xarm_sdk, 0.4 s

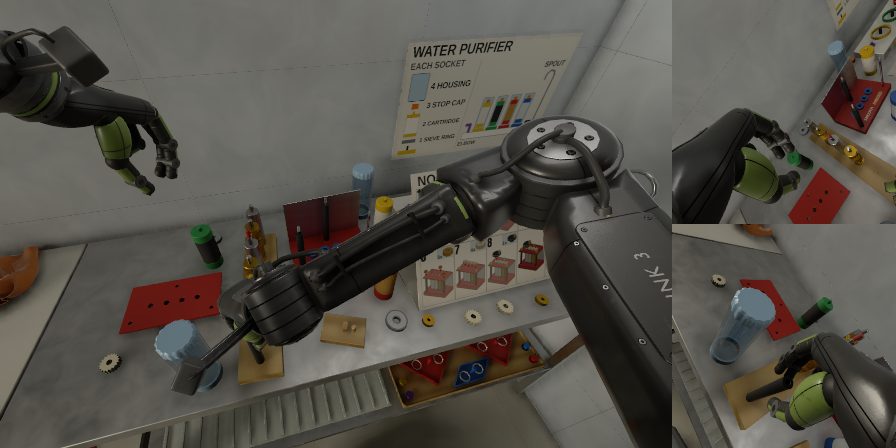R 318 150 949, -1 1 -100, 67 74 0, 29, tips 15 25 124, 24 69 125, 6 69 125, -10 40 66, -21 39 60. L 422 257 1181, 1 -1 -100, -98 17 -1, 22, tips 15 -28 124, 24 -65 126, 7 -65 125, -10 -40 66, -21 -39 59. Base. Head 2 43. Camera 105 5 1403, 72 2 -69, 3 -100 0
right.set_servo_cartesian([317.6, 150.2, 948.9, 179.9, -0.5, 138.0])
right.set_gripper_position(253)
right.move_thumb(14.6, 25.3, 124.0)
right.move_index(23.8, 69.1, 125.1)
right.move_middle(6.4, 68.8, 124.7)
right.move_ring(-9.8, 40.1, 66.1)
right.move_little(-21.0, 38.7, 59.7)
left.set_servo_cartesian([422.3, 257.5, 1180.9, -179.3, -0.4, -100.0])
left.set_gripper_position(194)
left.move_thumb(15.4, -28.3, 124.2)
left.move_index(23.9, -65.2, 125.6)
left.move_middle(6.7, -65.3, 124.7)
left.move_ring(-9.9, -39.9, 65.9)
left.move_little(-21.2, -39.5, 59.1)
base.move(0.0, 0.0, 0.0)
head.move(1.8, 43.5)

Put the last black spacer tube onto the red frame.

right.set_servo_cartesian([317.6, 149.2, 948.8, 179.9, -0.5, 138.0])
right.set_gripper_position(188)
right.move_thumb(14.6, 29.3, 124.0)
right.move_index(23.8, 65.1, 125.1)
right.move_middle(6.4, 64.8, 124.7)
right.move_ring(-9.9, 40.1, 65.9)
right.move_little(-20.7, 38.7, 59.8)
left.set_servo_cartesian([422.4, 257.6, 1180.8, -179.3, -0.4, -100.0])
left.set_gripper_position(197)
left.move_thumb(15.5, -28.5, 124.3)
left.move_index(23.9, -65.8, 125.5)
left.move_middle(6.6, -65.2, 124.3)
left.move_ring(-10.0, -40.2, 65.6)
left.move_little(-20.9, -39.5, 59.1)
base.move(0.0, -0.2, 0.0)
